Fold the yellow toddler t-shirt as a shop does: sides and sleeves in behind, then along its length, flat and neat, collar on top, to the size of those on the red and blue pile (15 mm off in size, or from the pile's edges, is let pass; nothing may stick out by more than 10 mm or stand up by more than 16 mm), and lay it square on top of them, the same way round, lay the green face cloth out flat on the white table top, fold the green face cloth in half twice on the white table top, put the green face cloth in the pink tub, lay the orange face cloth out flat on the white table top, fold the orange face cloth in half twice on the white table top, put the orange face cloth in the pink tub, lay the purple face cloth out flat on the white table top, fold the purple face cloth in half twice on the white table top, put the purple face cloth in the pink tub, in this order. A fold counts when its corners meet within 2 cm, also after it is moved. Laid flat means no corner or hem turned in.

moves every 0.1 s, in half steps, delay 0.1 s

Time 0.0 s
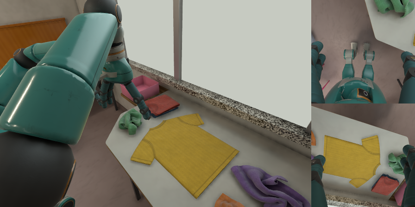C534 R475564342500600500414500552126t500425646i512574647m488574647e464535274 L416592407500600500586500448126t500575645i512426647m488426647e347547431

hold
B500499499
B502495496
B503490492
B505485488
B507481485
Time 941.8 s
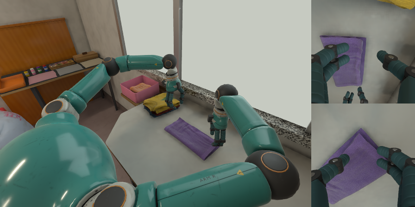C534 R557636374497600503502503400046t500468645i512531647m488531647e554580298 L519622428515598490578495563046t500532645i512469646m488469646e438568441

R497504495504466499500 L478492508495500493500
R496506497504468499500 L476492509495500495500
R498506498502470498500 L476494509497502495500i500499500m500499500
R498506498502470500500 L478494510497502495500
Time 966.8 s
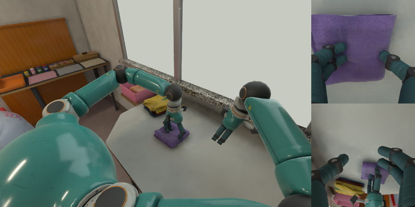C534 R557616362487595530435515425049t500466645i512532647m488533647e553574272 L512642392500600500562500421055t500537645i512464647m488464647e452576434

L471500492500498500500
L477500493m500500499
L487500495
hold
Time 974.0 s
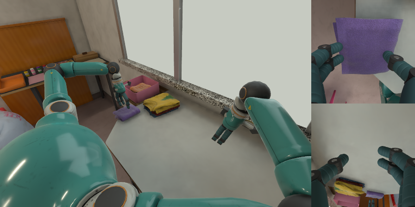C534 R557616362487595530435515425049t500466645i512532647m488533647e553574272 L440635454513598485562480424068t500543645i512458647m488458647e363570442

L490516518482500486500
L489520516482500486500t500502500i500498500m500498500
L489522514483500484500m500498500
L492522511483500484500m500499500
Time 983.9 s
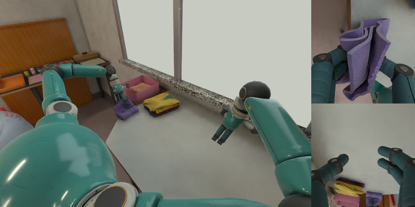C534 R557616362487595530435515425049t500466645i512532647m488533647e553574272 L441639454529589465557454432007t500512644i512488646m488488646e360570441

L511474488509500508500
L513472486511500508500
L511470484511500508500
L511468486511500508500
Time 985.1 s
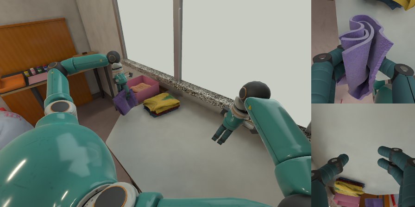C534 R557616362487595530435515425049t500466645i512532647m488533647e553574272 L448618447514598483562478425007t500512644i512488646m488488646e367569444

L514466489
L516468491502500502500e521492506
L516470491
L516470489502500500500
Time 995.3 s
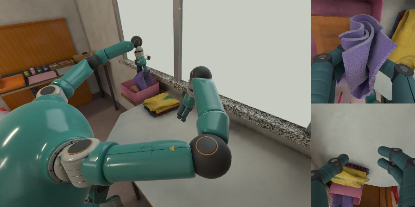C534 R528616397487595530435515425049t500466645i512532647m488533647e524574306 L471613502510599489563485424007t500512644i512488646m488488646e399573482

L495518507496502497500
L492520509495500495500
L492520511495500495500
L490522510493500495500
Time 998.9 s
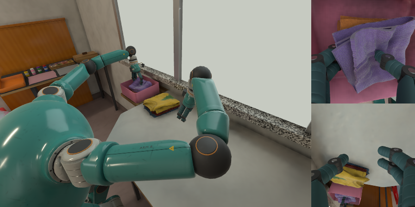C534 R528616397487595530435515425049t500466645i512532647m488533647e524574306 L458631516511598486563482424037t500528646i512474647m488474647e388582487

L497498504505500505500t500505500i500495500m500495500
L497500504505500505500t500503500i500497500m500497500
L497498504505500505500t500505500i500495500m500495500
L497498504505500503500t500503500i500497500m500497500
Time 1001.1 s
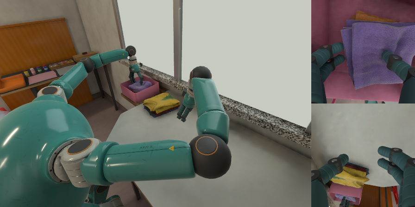C534 R528616397487595530435515425049t500466645i512532647m488533647e524574306 L455630517505600496577493436064t500541646i512460647m488460647e386579487

L498498498505490505500m500499500
L500496498506494509500
L502496498508498512500
L502494498508500512500
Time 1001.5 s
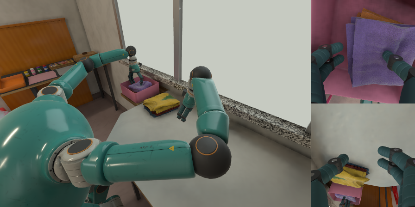C534 R528616397488595530435515425049t500466645i512532647m488533647e524574306 L454630517501600499582499442066t500542646i512459647m488459647e386578487

L500492498508500512500
L502490498508500512500
L502488498508500510500t500499500i500501500m500501500
L504486499507500507500t500496500i500503500m500503500
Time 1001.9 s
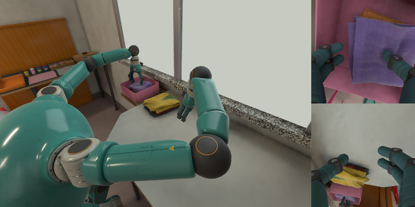C534 R528616397488595530435515425049t500466645i512532647m488533647e524574306 L454628517492600505581510443066t500542646i512459647m488459647e391577486

L504484499505500507500t500500499i500501500m500501500
L504482501505500507500t500496499i500503499m500503499
L504482501505500507500t500500499i500501500m500501500
L504482499503500505500t500500501
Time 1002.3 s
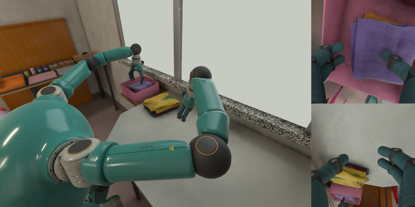C534 R528616397488595530435515425049t500466645i512532647m488533647e524574306 L455624517486599509581517443062t500540645i512461647m488461647e394575484

L502484498503500505500t500501500i500499500m500499500
L502492500
hold
hold
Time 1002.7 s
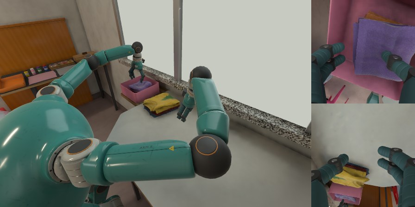C534 R528616397487595530435515425049t500466645i512532647m488533647e524574306 L456621517483598512580520444062t500540645i512461647m488461647e397574483

hold
L503500505t500498500i500502500m500502500
L506500509502500502500t500494500i500505500m500505500
L508500512503500505500t500498500i500502500m500502500
L507500514505500505500t500494500i500505500m500505500
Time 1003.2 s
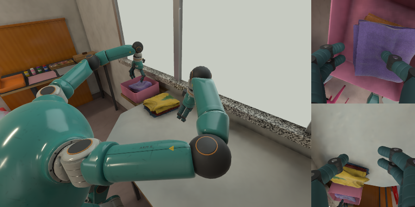C534 R528616397488595530435515425049t500466645i512532647m488533647e524574306 L456621518482598512580521444059t500538645i512462646m488462646e399574482

L509500514505500507500t500498500i500501500m500501500
L509502514505500507500t500494500i500505500m500505500
L510504512505502505500t500499500i500501500m500501500
L508506510505500505500t500495499i500504499m500504499
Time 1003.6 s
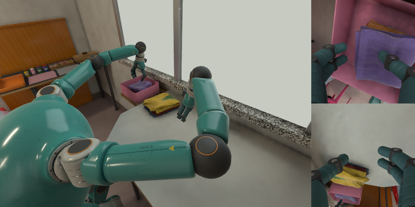C534 R528616397488595530435515425049t500466645i512532647m488533647e524574306 L458621521478596515579527444051t500534645i512466647m488466647e405574480

L506512509503500505500t500499500i500501500m500501500
L507518507503500505500t500495500i500504500m500504500
L505518505t500500501i500501500m500501500
L502516502t500502500
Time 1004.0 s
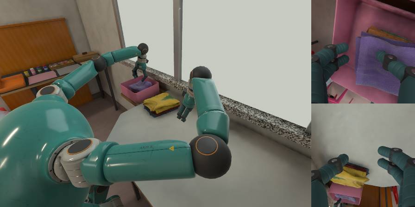C534 R528616397488595530435515425049t500466645i512532647m488533647e524574306 L459624523474595518577531445045t500530645i512469646m488468646e409575478

L500512502t500503500i500499500
L500510502t500502500
L500510500
L500508500
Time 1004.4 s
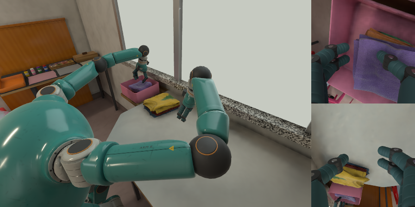C534 R528616397488595530435515425049t500466645i512532647m488533647e524574306 L460627524474595518577532445045t500532645i512469646m488469646e410577478

hold
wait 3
L500502500
L498502500
L498502502
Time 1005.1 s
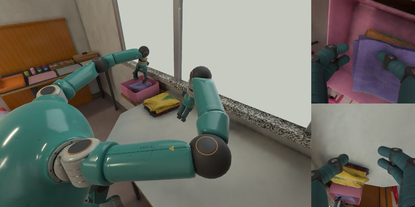C534 R528616397487595530435515425049t500466645i512532647m488533647e524574306 L460628524474595518577532445046t500532645i512469646m488469646e409577478

L498502502
L496502501
L493500503
L493500503t500500501
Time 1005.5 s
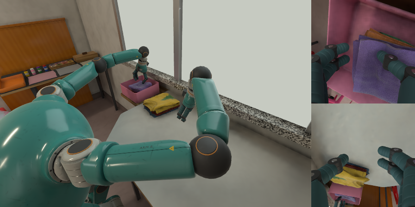C534 R528616397487595530435515425049t500466645i512532647m488533647e524574306 L459628524474595518577532445046t500532645i512469646m488469646e409577479

L495502503
L493502503
L493500503
L493500503
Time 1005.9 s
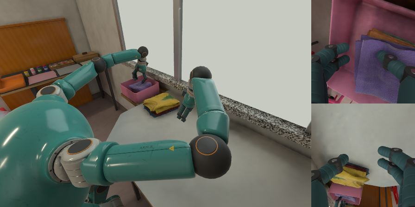C534 R528616397487595530435515425049t500466645i512532647m488533647e524574306 L458628524474595518577532445046t500532646i512469646m488469646e407577479

L495500503
L496500501t500500499
hold
L500500500
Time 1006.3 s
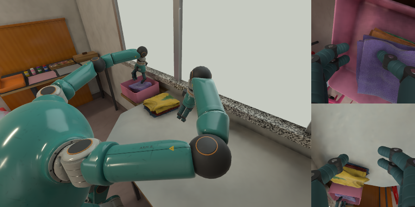C534 R528616397487595530435515425049t500466645i512532647m488533647e524574306 L457628525474595518577532445046t500533646i512469646m488469646e406577480

hold
Lt500499500
L500492500
L500486500500500498500
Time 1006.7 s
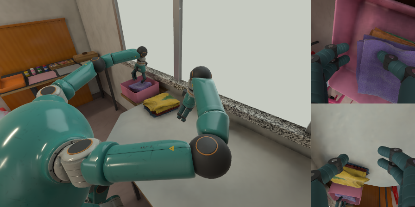C534 R528616397487595530435515425049t500466645i512532647m488533647e524574306 L457628525474595518577532445046t500533645i512469646m488469646e406577480

L500482500498500498500
L500482500498500498500
L500484500497500495500
L500486500495500493500
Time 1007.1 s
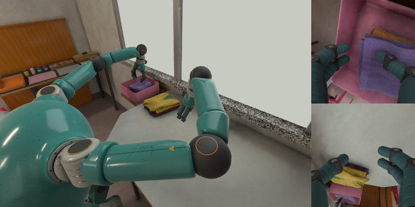C534 R528616397487595530435515425049t500466645i512532647m488533647e524574306 L457625525475595517578530445046t500532645i512469646m488469646e406576480

L504488501494500491500
L508492500492500488500
L513494496490500488500
L515496495490500488500
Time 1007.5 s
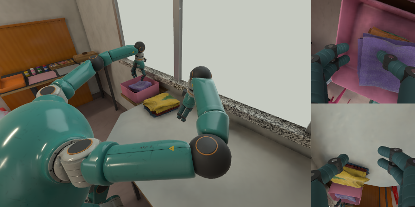C534 R528616397487595530435515425049t500466645i512532647m488533647e524574306 L458622525482598513580522444045t500532645i512469646m488469646e404575480

L518496493489500486500
L518496493489500486500
L513498494491500486500
L509500494491500486500
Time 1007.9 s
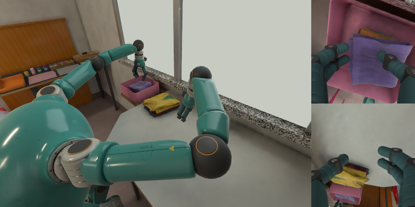C534 R528616397487595530435515425049t500466645i512532647m488533647e524574306 L461621523492600505581509443045t500532645i512469646m488469646e404575480

L505500493489500486500
L505500493491500486500
L503500496492500488500
L503500496492500488500
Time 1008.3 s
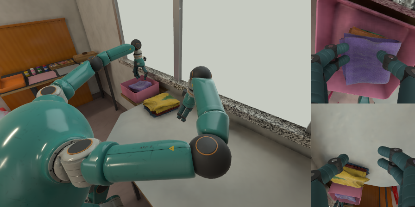C534 R528616397487595530435515425049t500466645i512532647m488533647e524574306 L464621522503600498582496442045t500532645i512469646m488469646e401576482

L503502496492500490500
L500502498492500490500
L500502498494500491500
L500500498495500493500
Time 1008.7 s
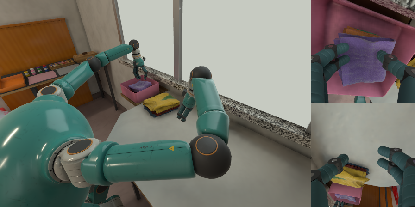C534 R528616397487595530435515425049t500466645i512532647m488533647e524574306 L464622521511599492581486443045t500532645i512469646m488469646e398577483

L500500498
L500500500498500498500
hold
hold
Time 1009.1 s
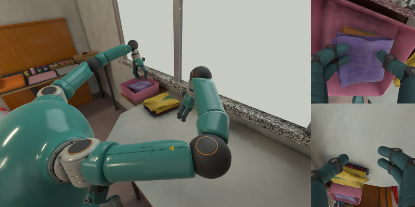C534 R528616397487595530435515425049t500466645i512532647m488533647e524574306 L464622520515598490580482443045t500532645i512469646m488469646e396578484

L500504500
L498508500
L498512502
L495512503498500500500
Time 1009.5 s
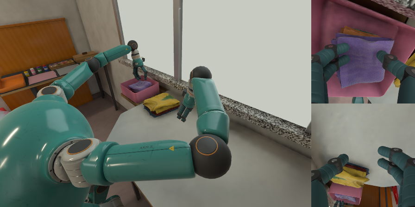C534 R528616397487595530435515425049t500466645i512532647m488533647e524574306 L464622520515598490580482443045t500532645i512469646m488469646e396578484

L496512501
L498512502498500498500
L500514500
L500514500
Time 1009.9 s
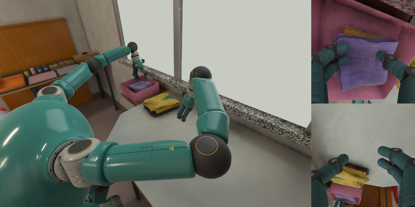C534 R528616397487595530435515425049t500466645i512532647m488533647e524574306 L463625521516598489580481443045t500532645i512469646m488469646e395580485

L500514500
L500514500
L500512500
L500512502498500498500
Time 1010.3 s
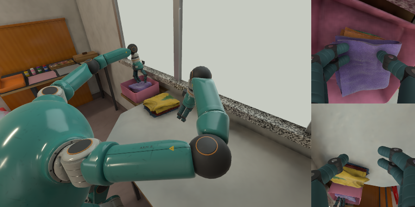C534 R528616397487595530435515425049t500466645i512532647m488533647e524574306 L463628521516598488580480443045t500532645i512469646m488469646e394581485

L500512502
L500512500
L500510498
L500508500
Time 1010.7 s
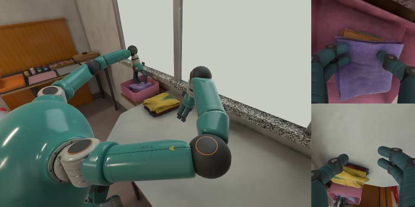C534 R528616397487595530435515425049t500466645i512532647m488533647e524574306 L464631521517598488580479443045t500532645i512469646m488469646e393583486

L500508500m500499501
L500508500
hold
Li500500501
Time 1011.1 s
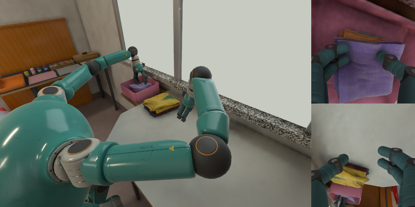C534 R528616397487595530435515425049t500466645i512532647m488533647e524574306 L464632521517598488580479443045t500532645i512469646m488469646e393583486

Lt500501500
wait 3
L500494500
L500486500i500499500
L500480500502500502500m500498501
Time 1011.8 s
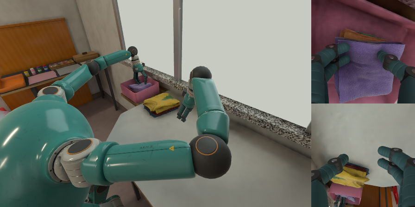C534 R528616397487595530435515425049t500466645i512532647m488533647e524574306 L463631521517598488580479443046t500532645i512469647m488469647e393583486

L500478500
L500478498502500502500m500499500
L500478500502500502500
L500480500505500505500
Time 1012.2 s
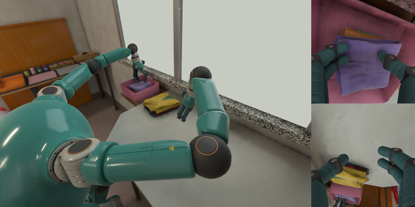C534 R528616397487595530435515425049t500466645i512532647m488533647e524574306 L463627521515598489580481443047t500532645i512469647m488468647e394581485

L500484498506500509500t500502500i500498499m500499499
L499486496508500512500
L497488495509500514500t500503500i500497500m500497500
L493488496511500514500
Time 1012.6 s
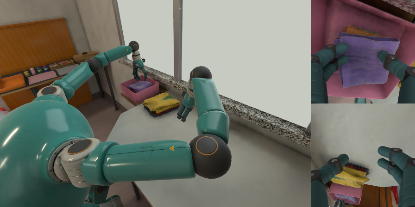C534 R528616397487595530435515425049t500466645i512532647m488533647e524574306 L463623521508599494581490443049t500534645i512467646m488467646e397578484

L491488494511500514500t500503500i500497500m500497500
L489490494509500514500
L489490494509500514500t500503500i500497500m500497500
L487494491509500514500m500498500
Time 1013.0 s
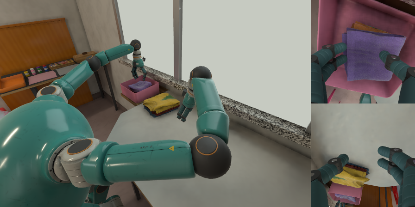C534 R528616397487595530435515425049t500466645i512532647m488533647e524574306 L461621519497600502582503442055t500537645i512464646m488464647e398576483

L487496491510500512500t500502500i500498500m500498500
L485496493508500512500i500498500
L485496493508500510500t500502500i500498500m500498500
L487498493506500509500
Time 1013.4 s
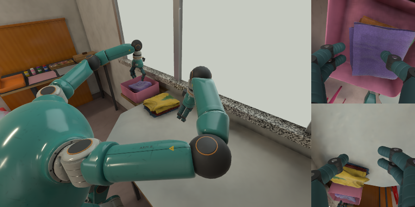C534 R528616397487595530435515425049t500466645i512532647m488533647e524574306 L457620518488599508581515443059t500539645i512462647m488463647e398574483

L489500494505500507500
L495502497503500505500
hold
hold
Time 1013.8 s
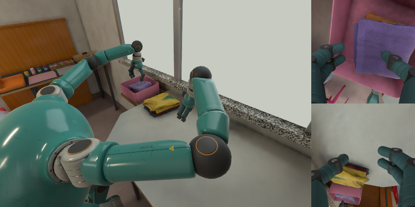C534 R528616397487595530435515425049t500466645i512532647m488533647e524574306 L455620517483598512580520444061t500540645i512461647m488461647e397574483

hold
R497496495498500500500t500498500i500503500m500502500 L500488498498500498500t500502500i500498500m500498500
R493490493496498497500t500496500i500504500m500504500 L498476498497500495500t500504500i500496500m500496500
R492488490496498497500t500495500i500505500m500504500 L497468495497500493500t500505500i500495500m500495500
R492488488495498497500 L497466493498500491500e485480501
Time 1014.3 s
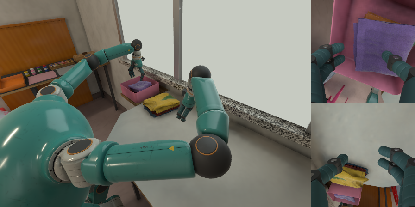C534 R528615396488595529436515425052t500465645i512534647m488534647e524574306 L456617517485598511580518443064t500541645i512460647m488460647e397573483

R490486488495498497500t500495500i500505500m500505500 L497466493496500491500t500505500i500495500m500495500e482482500
R489484486495496497500 L493466493496500491500e483486503
R489484486493496496500t500494500i500506500m500506500 L492470488497500493500t500506500i500494500m500494500e481490502
R489484484493496496500t500497500i500504500m500504500 L491472484497500495500t500503500i500496500m500496500e482486500
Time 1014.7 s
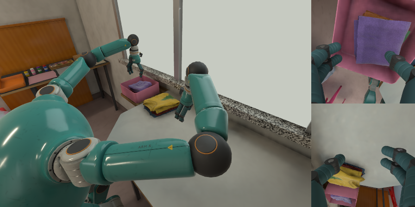C534 R526612393490596525438513423062t500460645i512539647m488539647e524572306 L455610515492599508581512443075t500547645i512455647m488455647e393569483

R487484485493496496500t500494500i500507500m500507500 L487474481497498495500t500505500i500494500m500494500e479486502
R485484483493498496500t500496500i500504500m500504500 L484474476497496495500t500503500i500497500m500497500e475494505
R485482483493498496500t500492500i500508500m500508500 L479476471496496497500t500506500i500494500m500494500e471492504
R485484481493496496500t500496500i500503500m500504500 L474478468496496497500t500503500i500497500m500497500e465484503
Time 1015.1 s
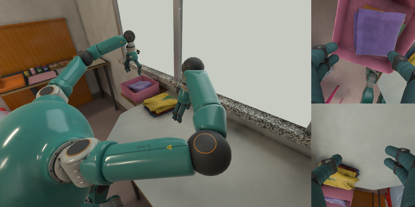C534 R523609390492598519440511421074t500454646i512545647m488545647e523570306 L452604511495600506582507444085t500552645i512449647m488449647e388567484

R484488478491496496500t500492500i500508500m500508500 L471478464495496497500t500507500i500493500m500493500
R484484478493496496500t500497500i500503500m500503500 L467476459495496497500t500502500i500498500m500498500
R482484480494496499500t500493500i500507500m500507500 L466482457496496499500t500507500i500493500m500493500
R482486478494498499500t500498500i500503500m500503500 L466484457496496497500t500502500i500498500m500498500
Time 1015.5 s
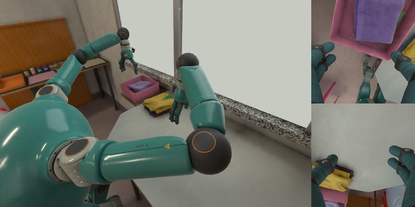C534 R520605385495599514442508419088t500447646i512552647m488552647e522568305 L446599503498600503584504446096t500557645i512444647m488444647e379564485

R484488478495498497500t500493500i500507500m500507500 L466486457495496497500t500508500i500492500m500492500
R484486478496496497500t500498500i500503500m500502500 L466488457495496497500t500502500i500497500m500497500
R482486478496496499500t500493500i500507500m500507500 L467492459496496499500t500507500i500493500m500493500
R482488476494498499500t500497500i500503500m500503500 L469496461498496500500t500502500i500498500m500498500
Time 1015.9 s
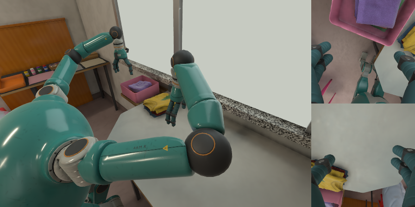C534 R516602380496599510444506417099t500442646i512557647m488557647e522566302 L439596493500600501586500449108t500563646i512438647m488438647e370564485

R484488478494498499500t500493500i500506500m500507500 L471496462498496500500t500505500i500495500m500495500
R484488478494496499500t500497500i500503500m500503500 L471496462498496500500
R484490478t500494500i500506500m500506500 L473496462500496500500t500504500i500496500m500496500
R484490478496498499500t500497500i500503500m500503500 L474498464500496500500t500503500
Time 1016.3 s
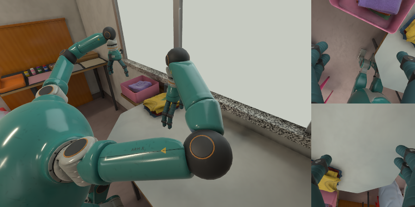C534 R512599375497600506446504416110t500436646i512563647m488563647e521565301 L433595484501600500587499452118t500568646i512433647m488433647e363564484

R484490480496498499500t500495500i500505500m500505500 L474498464498496502500t500503500i500497500m500497500e477492493
R484492480496498499500 L476498467498496502500t500503500i500497500m500497500
R485494481496498499500t500496500i500504500m500504500 L478498469500496500500
R487492483496498499500t500497500i500503500 L478498469t500502500i500498500m500498500
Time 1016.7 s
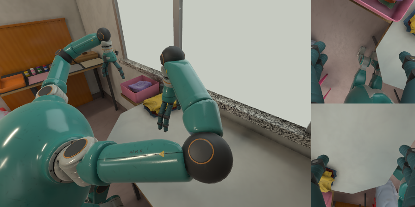C534 R509597371498600503447502415121t500431646i512568647m488569647e520564298 L427594476500600499589499454126t500572645i512429647m488429647e358563483

R487494483496498499500t500497500i500503500m500503500 L479498471500498500500
R489496486496498497500t500497500i500503500m500503500 L481500474t500502500i500498500m500499500
R489496486496498499500 L482500476500496500500i500499500m500499500
R490496488498498500500e495492493 L485500481
